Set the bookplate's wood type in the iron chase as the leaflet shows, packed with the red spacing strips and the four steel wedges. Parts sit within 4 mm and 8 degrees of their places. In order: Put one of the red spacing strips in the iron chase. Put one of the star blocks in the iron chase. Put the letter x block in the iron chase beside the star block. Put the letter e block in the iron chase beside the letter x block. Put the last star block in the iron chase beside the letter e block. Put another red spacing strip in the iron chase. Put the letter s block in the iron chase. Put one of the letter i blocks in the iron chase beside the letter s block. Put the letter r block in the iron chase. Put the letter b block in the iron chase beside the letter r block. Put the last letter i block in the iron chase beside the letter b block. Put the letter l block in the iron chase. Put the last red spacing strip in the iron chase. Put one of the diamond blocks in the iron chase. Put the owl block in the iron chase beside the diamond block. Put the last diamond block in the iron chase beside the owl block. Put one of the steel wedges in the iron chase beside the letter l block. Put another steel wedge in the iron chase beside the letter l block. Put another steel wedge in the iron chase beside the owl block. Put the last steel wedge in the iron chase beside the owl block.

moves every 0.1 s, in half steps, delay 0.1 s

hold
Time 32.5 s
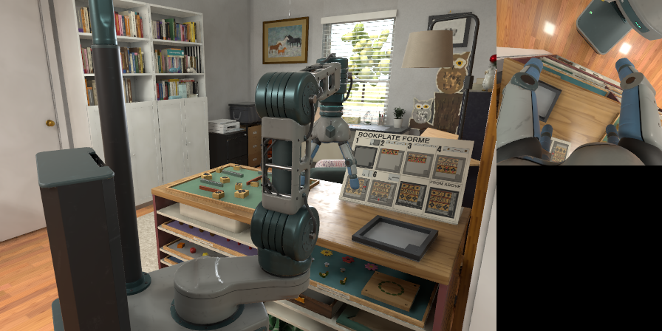C516 R556573474500600500447500585160t500407658i593500658m500593658r407500658e520517413

Ri503500499r497500499
Ri511500495r489500495
Ri518500490r482500490
Ri521500487r479500487
hold
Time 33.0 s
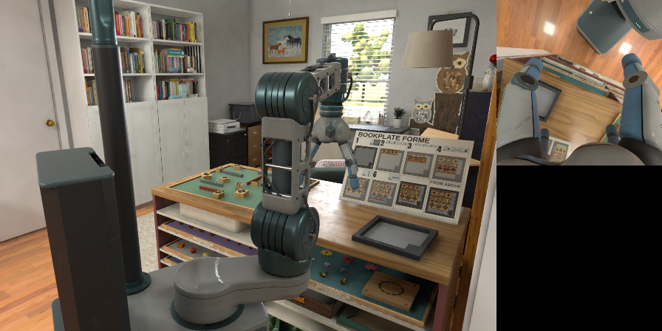C516 R556573474500600500447500585160t500407658i606500651m500593658r394500651e520517413

Ri512500491r488500491
Ri509500493r491500493
hold
Ri504500497r496500497
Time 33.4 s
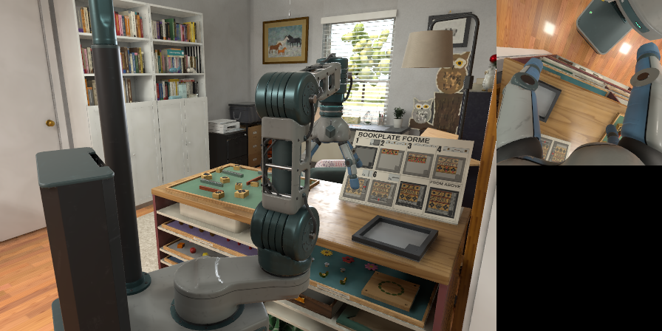C516 R556573474500600500447500585160t500407658i622500640m500593658r378500640e520517413

R500494500
R500480500e500482500
R500464500e500464500
R500452500e500454500
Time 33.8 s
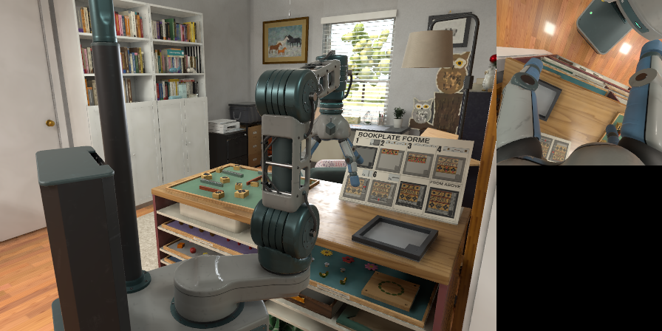C516 R556570474500600500447500585160t500407658i624500638m500593658r376500638e520516413

R500450500e500456500
R500454500e500458500
R500468500e502462502
hold
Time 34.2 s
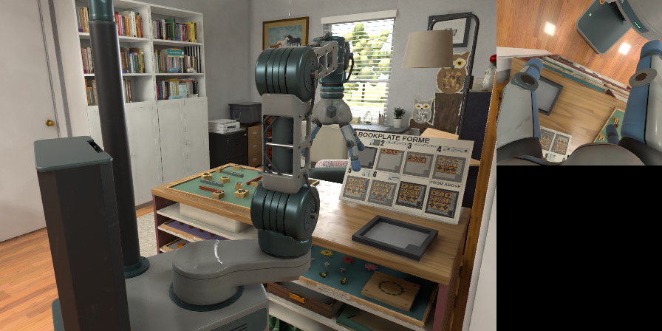C516 R556560474500600500447500585160t500407658i624500638m500593658r376500638e520507412

hold
hold
hold
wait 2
B500500504
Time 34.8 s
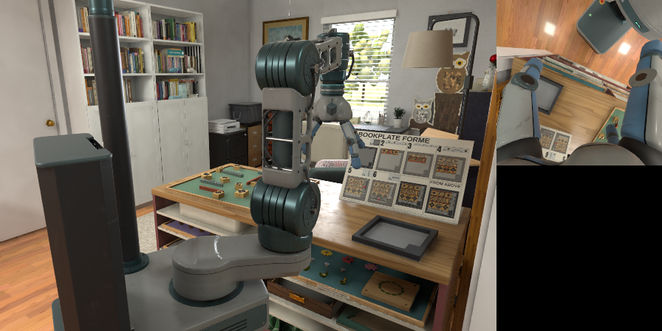C516 R556560474500600500447500585160t500407658i624500638m500593658r376500638e520504413

B500500511
B500500519
B500500526
R498500500 B500500532
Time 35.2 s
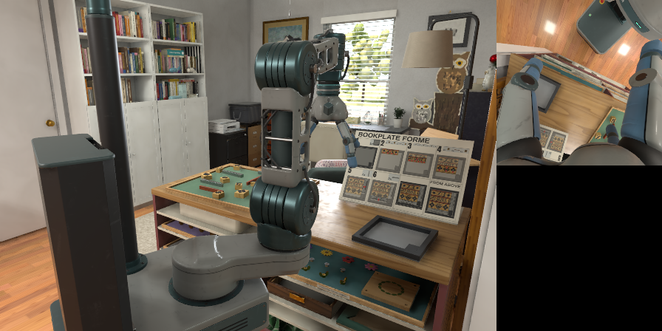C516 R553560478500600500444500583160t500407658i624500638m500593658r376500638e520504414

B500500538
B500500543
B500500549
B500500555
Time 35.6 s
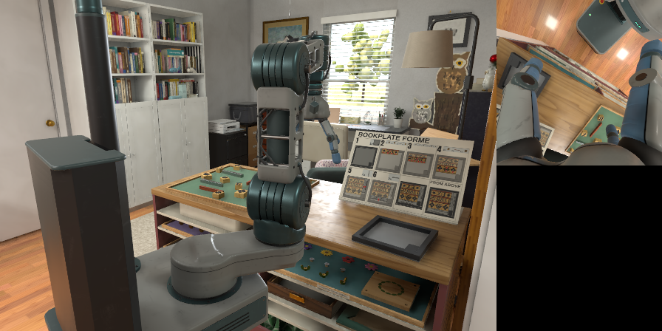C516 R543560487500600500434500575160t500407658i624500638m500593658r376500638e518504420

B500500560
R498498502 B500500564
B500500568
B500500572
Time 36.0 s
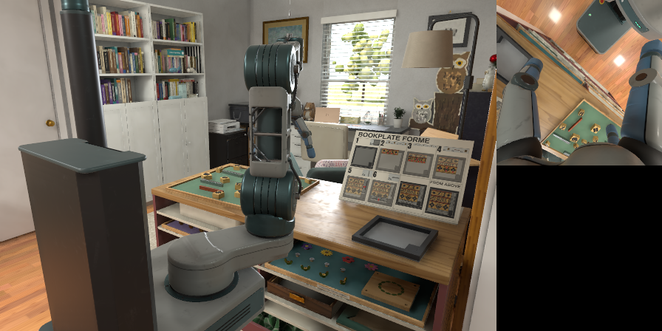C516 R525560500500600500421500562160t500407658i624500638m500593658r376500638e514504429

B500500576
B500500579
B500500581
B500500582
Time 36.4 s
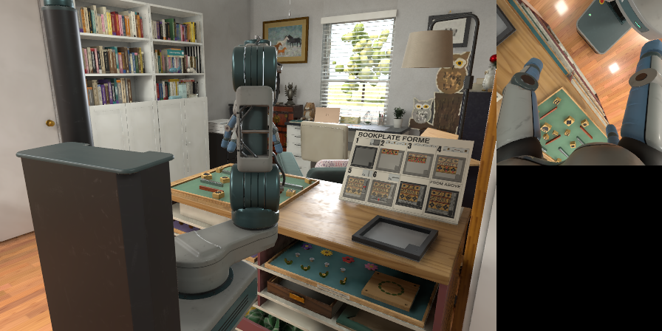C516 R500560511500600500409500542160t500407658i624500638m500593658r376500638e506504439

B500500584
B500500585
B500500585
B500500584
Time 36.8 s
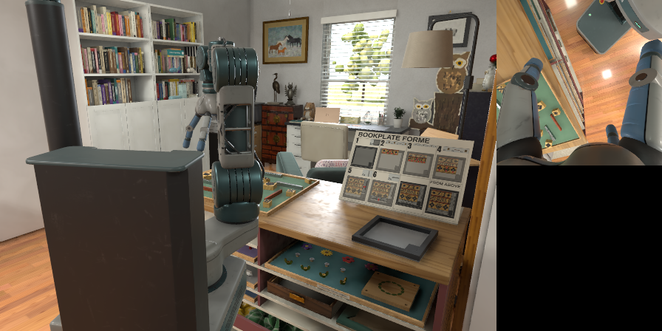C516 R471560516500600500402500518160t500407658i624500638m500593658r376500638e494504447

B500500583
B500500581
B500500579
B500500576
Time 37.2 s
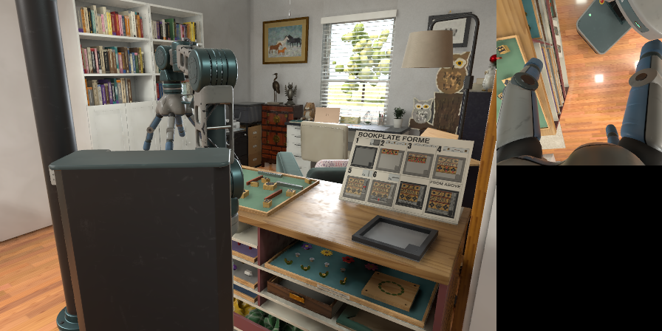C516 R442560513500600500400500493160t500407658i624500638m500593658r376500638e482504452

B500500573
B500500570
B500500566
B500500560
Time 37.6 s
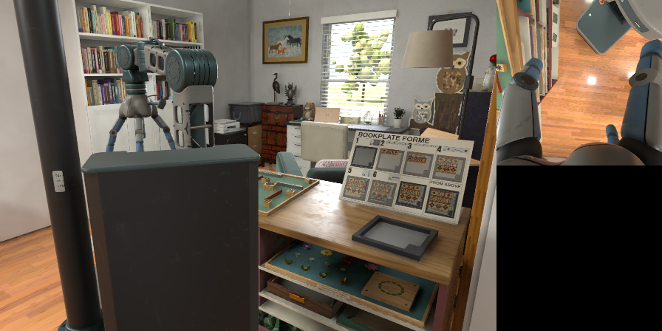C516 R418560505500600500404500471160t500407658i624500638m500593658r376500638e469504454

B500500555
B500500550
B500500544
R502500500 B500500538
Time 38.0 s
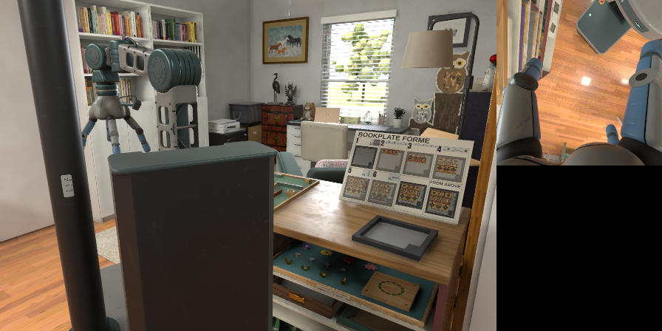C516 R401560495500600500410500456160t500407658i624500638m500593658r376500638e460504454

B500500532
B500500526
B500500519
B500500512
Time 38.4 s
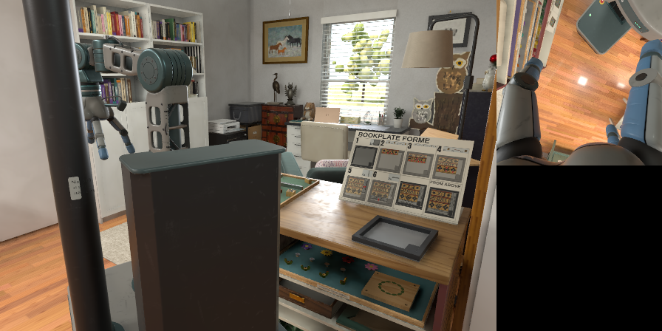C516 R393560489500600500415500448160t500407658i624500638m500593658r376500638e455504453

R502502502
B506500501
B519500500
B534500499
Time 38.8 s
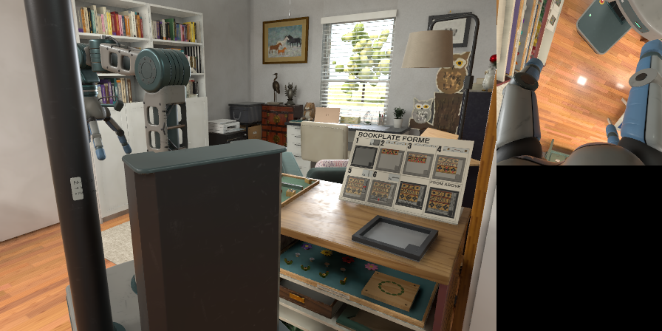C516 R391559489500600500416500446160t500407658i624500638m500593658r376500638e453504453

B546500499
B553500499
B555500500
B552500500
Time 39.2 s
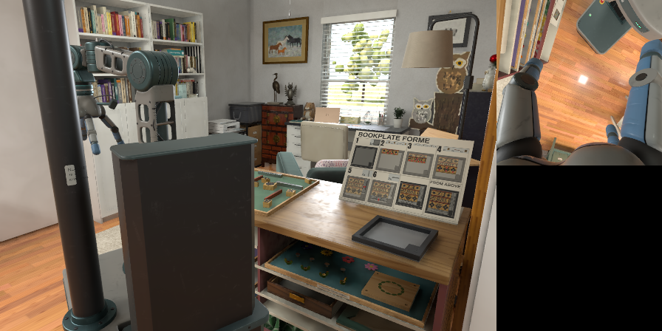C516 R380560507500600500415500447160t500407658i624500638m500593658r376500638e443504469

B545500500
B533500500
B517500500
R502496496 B505500498
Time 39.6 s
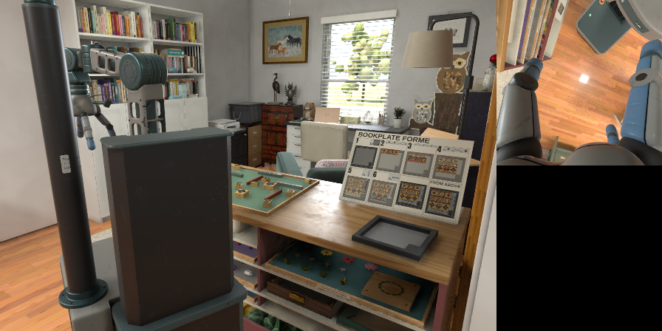C516 R370560522500600500416500446160t500407658i624500638m500593658r376500638e433504485

B502500491
B504500482
B507500473
R502502502 B510500466
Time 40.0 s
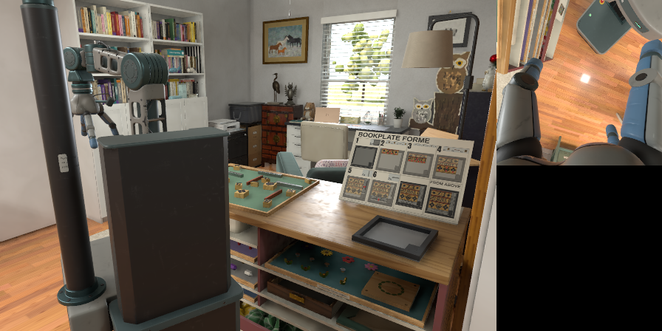C516 R373560525500600500414500450160t500407658i624500638m500593658r376500638e433504488

B512499458
B514499450
B517499444
B519499439
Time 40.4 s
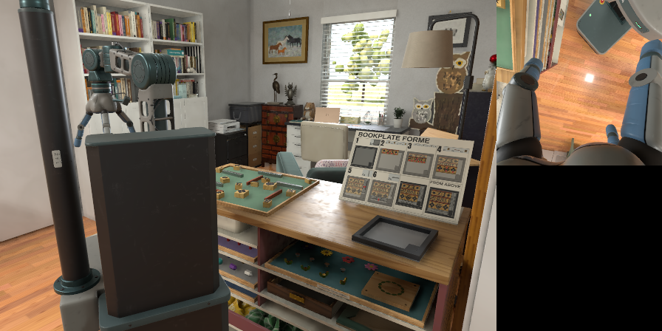C516 R384560539500600500408500462160t500407658i624500638m500593658r376500638e437504493

R500500502 B520499434
B521499429
R502500500 B522498425
R502500500 B523498421
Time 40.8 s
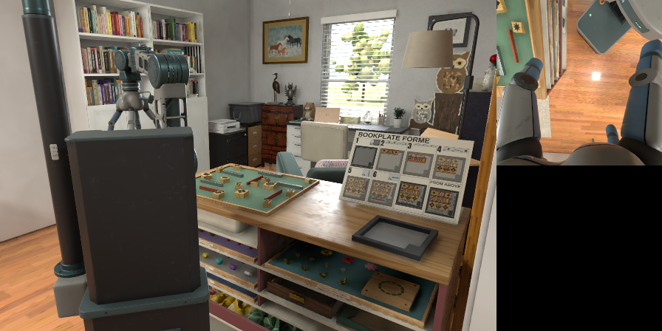C516 R403560558500600500402500481160t500407658i624500638m500593658r376500638e446504502

B524498420
B524498420
B524498419
B524498419
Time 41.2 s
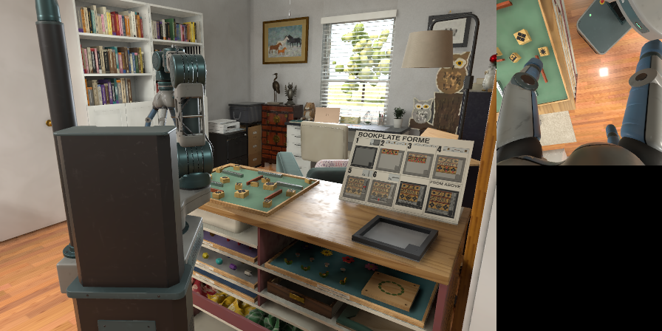C516 R430560574500600500400500506160t500407658i624500638m500593658r376500638e458504509

B524498420
B523498423
B522498427
B521498431
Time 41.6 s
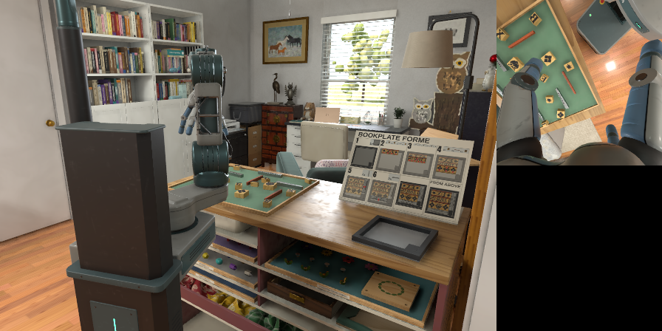C516 R461560583500600500405500530160t500407658i624500638m500593658r376500638e472504513

B520498436
B518499442
B516499448
R498498500 B513499454
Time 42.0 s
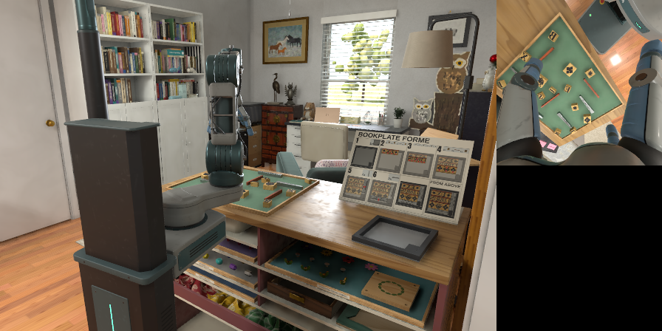C516 R485560585500600500412500548160t500407658i624500638m500593658r376500638e483504514

B511499460
B509499469
B507499477
R498500500 B504499485
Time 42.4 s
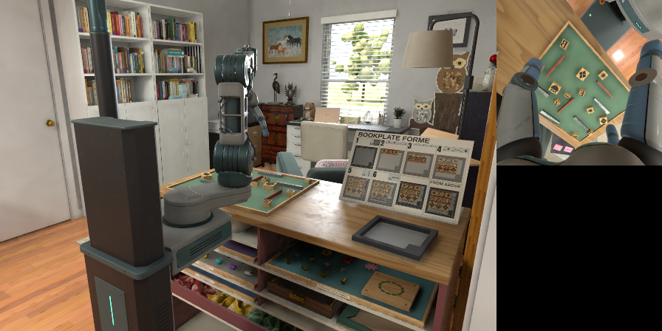C516 R500560584500600500418500557160t500407658i624500638m500593658r376500638e490504514

R496498500 B502499493
B508499498
B519499500
B525499502
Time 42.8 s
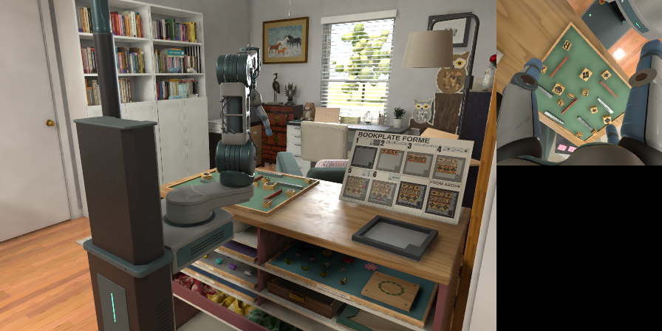C516 R503559585501600500419500559160t500407658i624500638m500593658r376500638e493504514

R504504504 B520500505
hold
hold
hold
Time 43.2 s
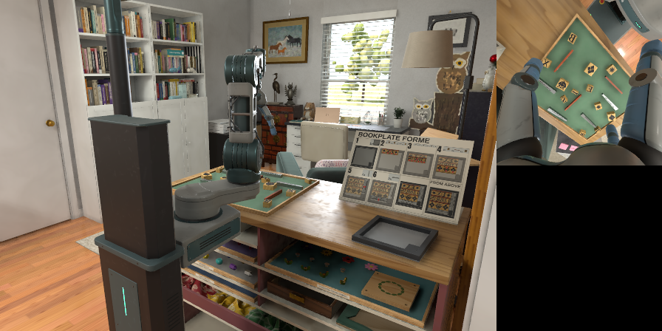C516 R506560591500600500419500558160t500407658i624500638m500593658r376500638e497504521

hold
hold
hold
hold
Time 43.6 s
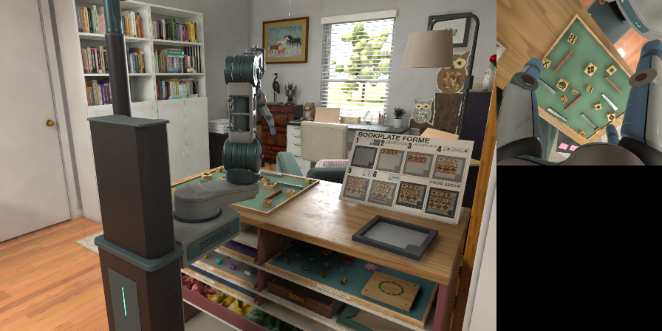C516 R507560591500600500419500559160t500407658i624500638m500593658r376500638e497504521

hold
hold
R504508500t500503500m500497500
R512520499t500512500m500488500e492500494
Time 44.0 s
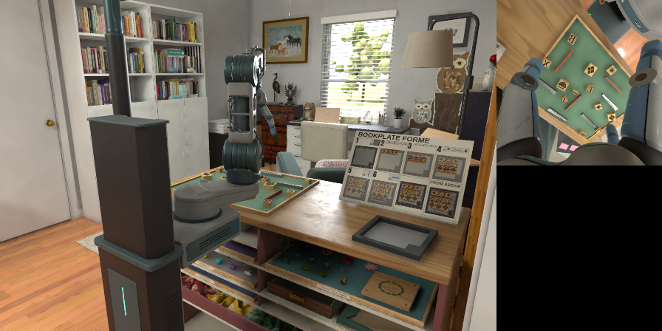C516 R507560591500600500419500559160t500407658i624500638m500593658r376500638e497504520

R526546493t500512500
R535572490500498498500t500511499m500489499
R547598488t500511499m500490499
R551616489500498500500t500512500m500489500
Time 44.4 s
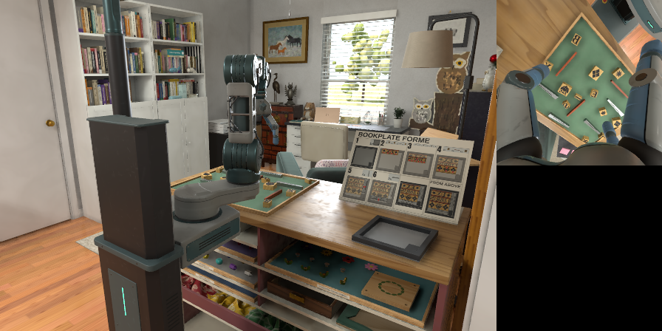C516 R513572590500600500419500558139t500422657i624500638m500580658r376500638e497504519

R551626489t500513500m500488500
R549630489502498500500t500513500m500488500
R547628488t500512500m500488500
R541616490t500512500m500488500
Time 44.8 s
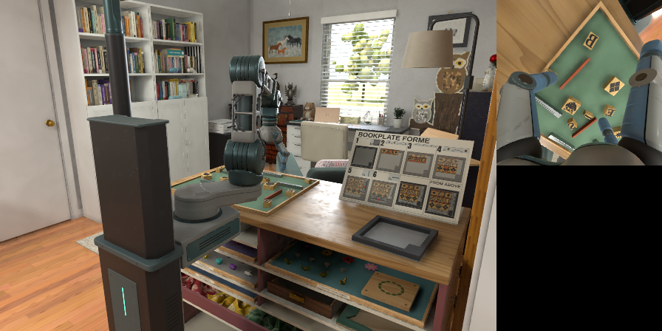C516 R523599587499600499418499557109t500438657i624500638m500566657r376500638e501504524

R530586494t500512500m500488500
R518554495t500512500m500488500
R508526496t500512500m500488500
Rt500512500m500488500
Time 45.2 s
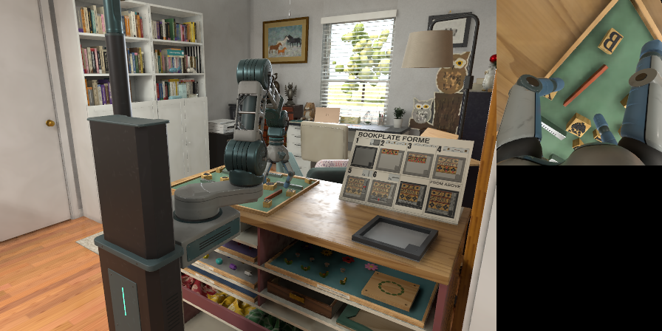C516 R529615586499600500418499557079t500453657i624500638m500552658r376500638e507506532

R500500500500498498500t500512500m500488500
Rt500512500m500488500
R500498500500500500500t500512500m500488500
Rt500512500m500488500
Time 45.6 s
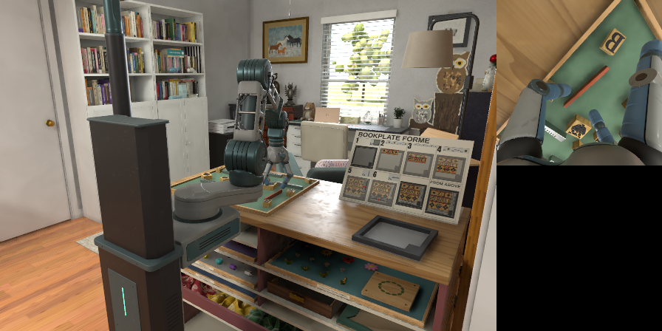C516 R529615586500600500417500556050t500469658i624500638m500537658r376500638e507507533

R500500500t500505500m500487500
Rt500505500m500488500
Rt500504499m500495498
Rt500513495i497500502m500487493r503500502
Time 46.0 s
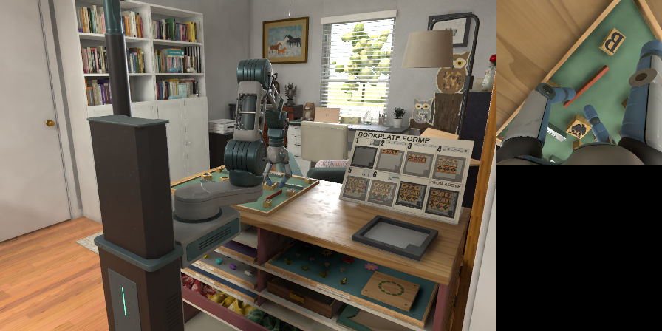C516 R529615586500600500418500557026t500478658i624500638m500523658r376500638e507507533

Rt500502499i500500499m500496498r501500500
R500506500t500504498i497500502m500490497r503500502
R498510500t500504498i494500505m500489496r506500505
R498508500t500503498i494500505m500493497r506500505
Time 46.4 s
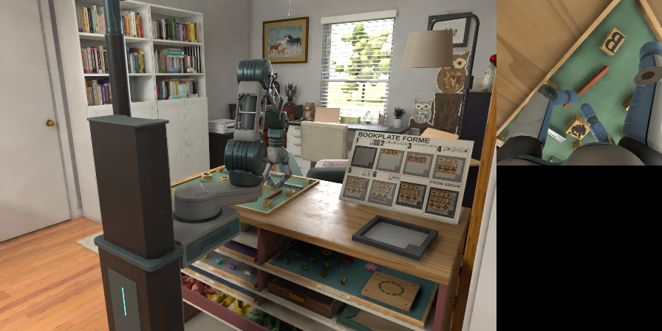C516 R529616586500600500418500557010t500485655i622500640m500514654r379500640e507507533

R498506500t500495503i503500498m500507504r497500497
R500514500t500492504i505500496m500511506r494500496
R500524500i506500495r495500496
R500530500r497500498
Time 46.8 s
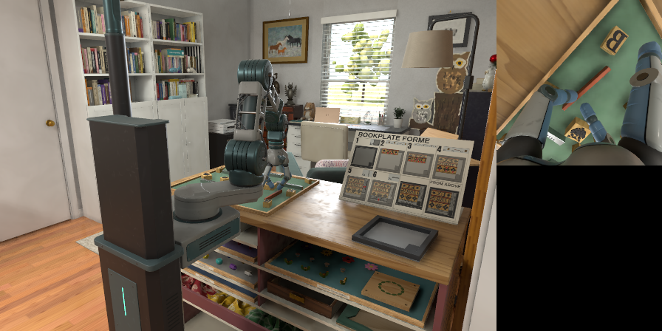C516 R529619586500600500418500557017t500481657i622500640m500517656r378500639e508507534

R500528500
R500522500
R500514500t500504500m500496500
hold
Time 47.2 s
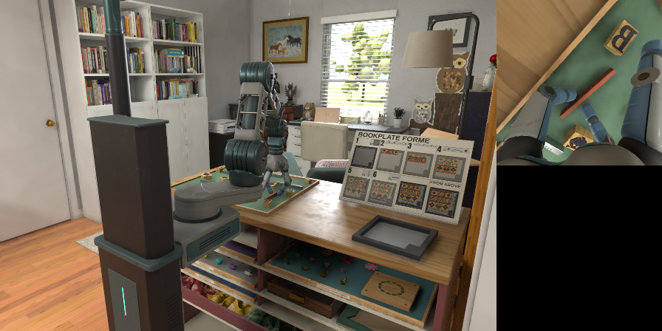C516 R529624586500600500418500557020t500480657i624500638m500519657r376500638e509508538

Rt500505500m500495500
R500500500t500505500m500495500
Rt500505500m500496500
Rt500505500m500495500
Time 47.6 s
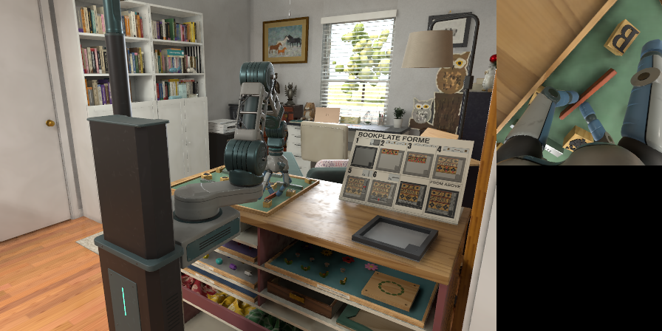C516 R529624586500600500418500557008t500486657i624500638m500513657r376500638e509509538

Rt500505500m500495500
Rt500502499i499500501m500496498
Rt500503497i495500505m500494496r504500503
Ri493500506r506500505
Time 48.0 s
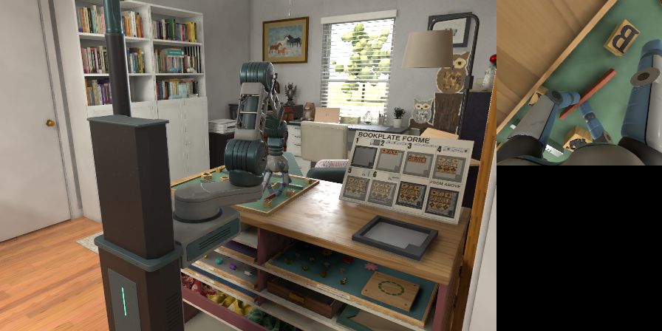C516 R529624586500600500418500557005t500488658i624500638m500512658r376500638e509509538

Rt500506498i493500506m500492497r507500506
Ri494500504m500492497r507500505
Ri494500504r507500505
R500496500i494500504r507500505
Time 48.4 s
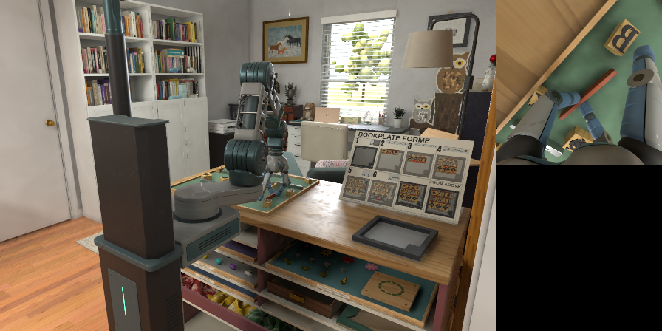C516 R529624586500600500418500557004t500489658i616500645m500512658r384500645e509509538

R500476500i493500504r506500504
R502452498i494500504r506500504
R509430490500504500500
R521422483500510500500
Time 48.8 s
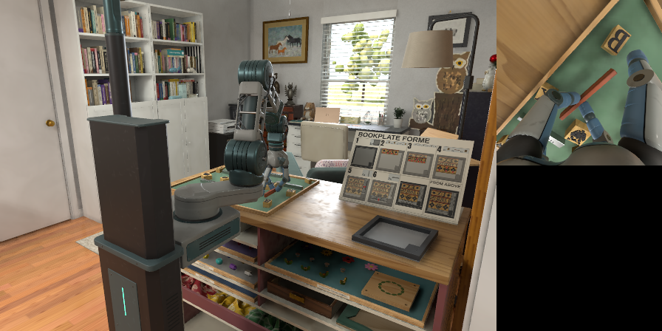C516 R529617586500600500418500557004t500489658i608500650m500512658r392500650e508507535

R538442466500520500500
R557470451500530500500
R580490432498540500500
R594496419498546502500
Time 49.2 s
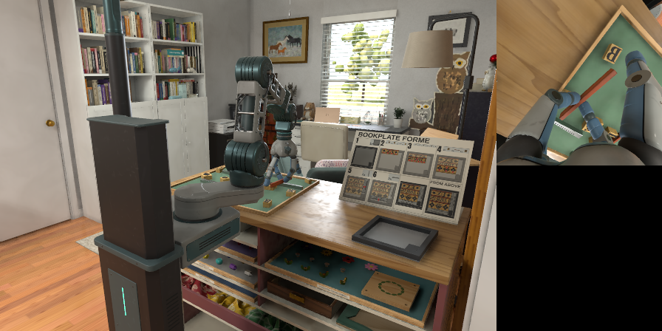C516 R539607578500600501429500570004t500489658i607500651m500512658r393500651e507505524

R601500409500550502500
R605500407500552500500
R607500408500554498500
R605500409498554498500
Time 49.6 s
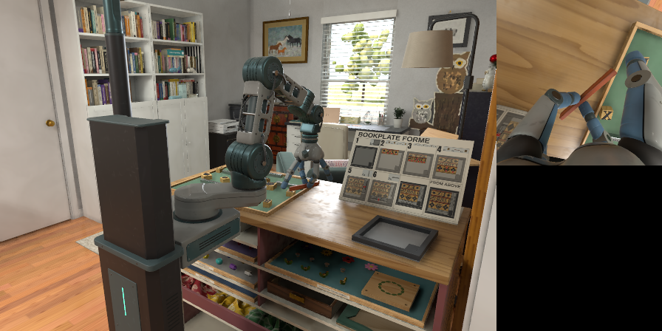C516 R561607559499600501459499591004t500489658i607500651m500512658r393500651e513506518

R605502409498554500500
R605502409500552500500
R607500408500552498500
R605500407500554498500
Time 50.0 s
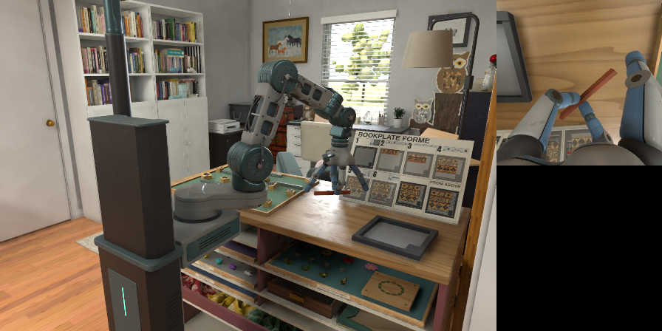C516 R583607540499600500497500600004t500489658i607500651m500512658r393500651e524508513

R605502409500554498500
R605506409498552498500
R603516409498552498500
R599528415500550498500
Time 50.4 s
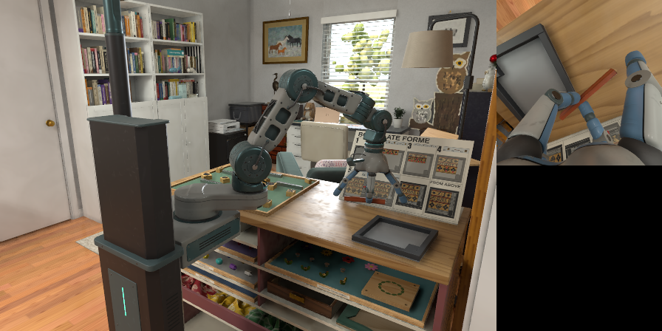C516 R606608520499600500536500593004t500489658i607500651m500512658r393500651e538515508

R586536427500542498500
R569540442500534498500
R546532462500524498500
R529522480498514498500
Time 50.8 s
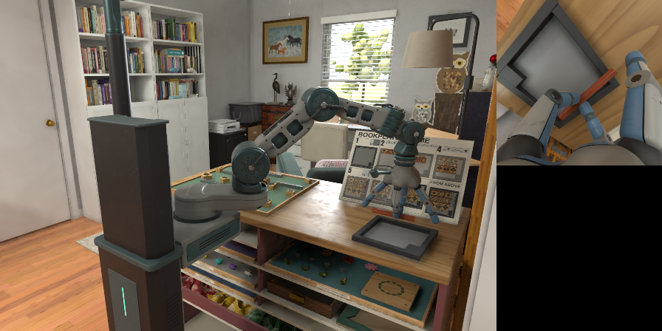C516 R623616505499600501562500578004t500489658i607500651m500512658r393500651e553527502

R512510493
R504504500
R500500502500500498500
hold
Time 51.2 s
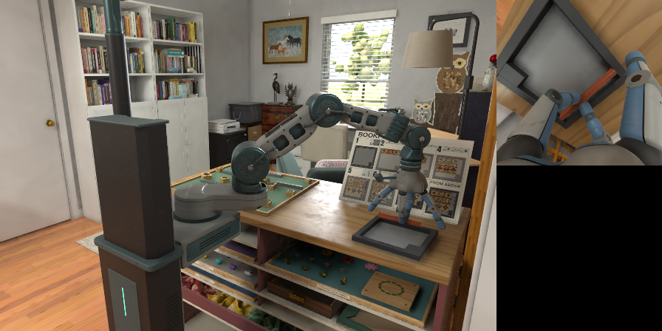C516 R625618503500600500565500576004t500489658i607500651m500512658r393500651e556531501

hold
hold
hold
R502512500502500502500
R502526500502498504500t500504498i501500500r499500500
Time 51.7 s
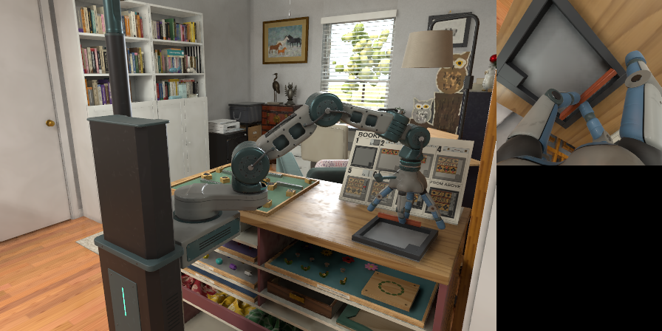C516 R625618504500600500565500576004t500489658i607500651m500512658r393500651e556531501

R502530498i501500499r499500499
R500526500i502500499m500492496r498500499
R496518502
R496510504i502500499r498500499
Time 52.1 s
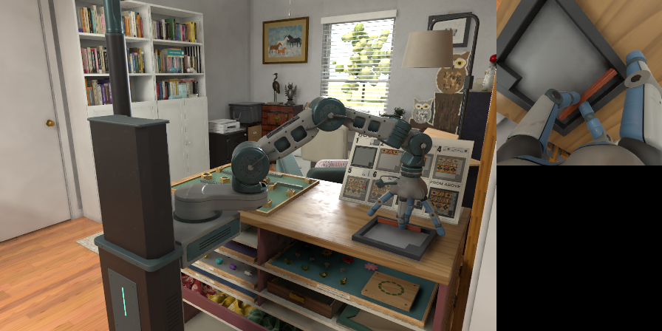C516 R625623503498600501564501576004t500489658i608500650m500512658r392500650e559534501

R498504504
R498502504i501500499r499500499
hold
hold
